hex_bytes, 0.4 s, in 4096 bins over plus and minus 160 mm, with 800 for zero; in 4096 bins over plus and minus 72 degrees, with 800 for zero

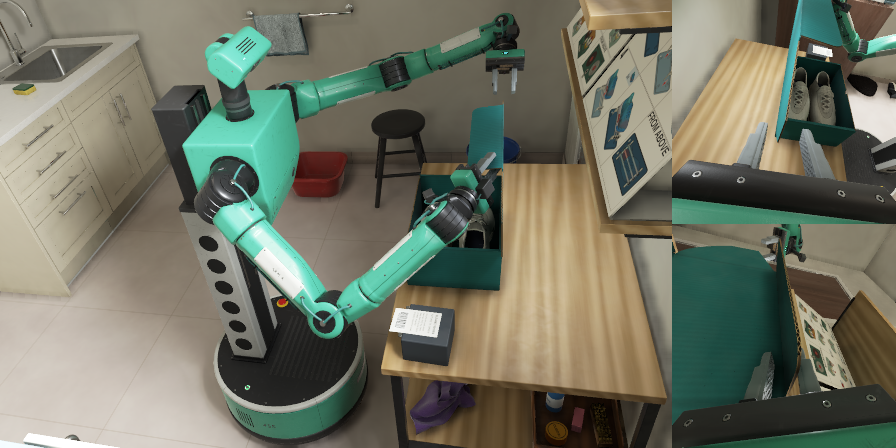R 270 744 1136, 63 -17 75, -37 -92 10, 26. L 397 771 1566, -18 57 -80, -97 1 22, 40. Base. Camera 1116, -8 61 79, 99 13 0

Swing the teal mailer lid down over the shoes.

7F48157B787280B8E8AE7800800800800800800A26800800800
